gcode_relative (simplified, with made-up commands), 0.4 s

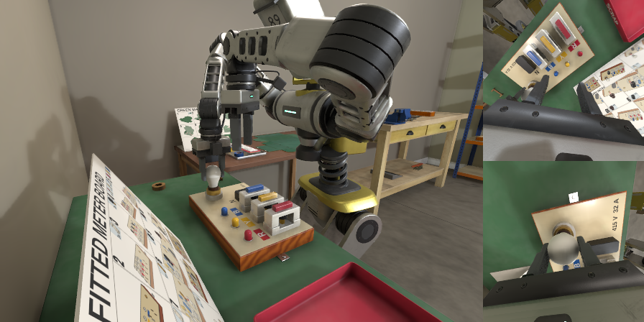R 358 -40 919, 1 -1 -100, -97 -25 -1, 52. L 309 141 1060, -1 0 -100, 65 76 0, 55. Base. Camera 462 669 1183, -26 -92 -29, -96 28 -2

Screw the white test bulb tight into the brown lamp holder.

T1 G91 G1 X-0.6 Y-0.2 Z1.8 A0.0 B-0.1 C-0.2 S61.5
